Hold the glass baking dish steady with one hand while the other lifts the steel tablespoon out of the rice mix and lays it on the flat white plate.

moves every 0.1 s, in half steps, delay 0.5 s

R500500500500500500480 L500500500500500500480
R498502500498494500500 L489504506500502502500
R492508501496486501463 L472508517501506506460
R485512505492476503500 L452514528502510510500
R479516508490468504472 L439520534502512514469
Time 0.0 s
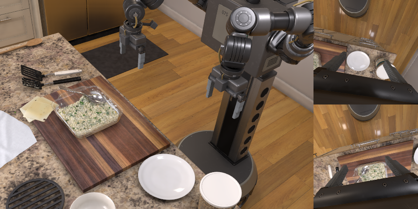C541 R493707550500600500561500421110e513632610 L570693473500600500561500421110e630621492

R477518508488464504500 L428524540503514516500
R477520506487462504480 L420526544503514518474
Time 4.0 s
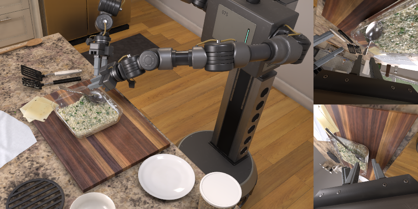C541 R461735558497579438549555568036e482659657 L454729536424561523481512403023e569673515

R500534474 L481536505
R500528478 L481534507
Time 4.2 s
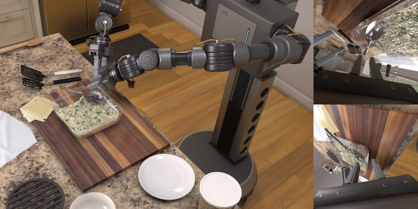C541 R461736556497579438549555568036e482660656 L453731537424561523481512403023e568674516

R499520484500502500473 L485532507
L487528504
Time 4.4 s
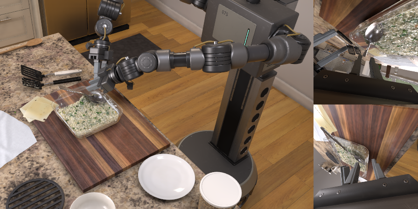C541 R461740553497579439549555568036e481663652 L452734537424561523481512403023e567677518

R501502496 L488524504
L490518502
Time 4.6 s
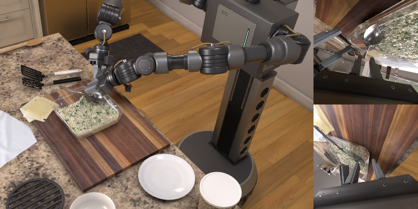C541 R461744550498579439549554568036e481665649 L450737537424561523481512403023e565681521

L492512503
L496508501
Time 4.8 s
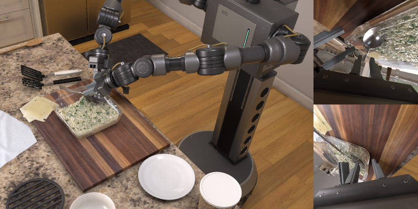C541 R461746548497579439549554568036e481667647 L448740538424561523481512403023e564685524

R502498500498500500495
hold
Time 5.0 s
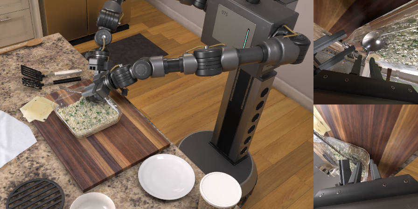C541 R461747548497579439550554568014e481667646 L447743538424561523481512403023e563688527

L502498500500500500477
hold
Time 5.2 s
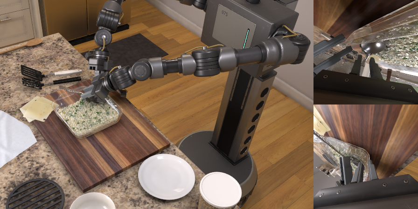C541 R461747548497579439550554568014e481667646 L446744539424561523481512403023e562690530

hold
hold
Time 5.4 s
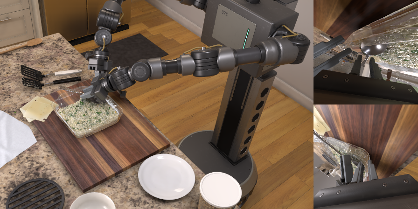C541 R461747548497579439550554568014e481667646 L446745539424561523481512403023e562691531

hold
hold
hold
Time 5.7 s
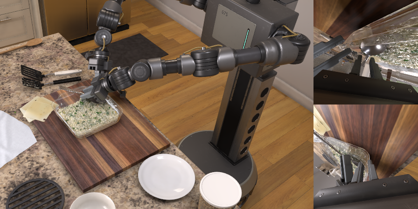C541 R461747548497579439550554568014e481667646 L446745539424561523481512403023e562690530

hold
L500482500
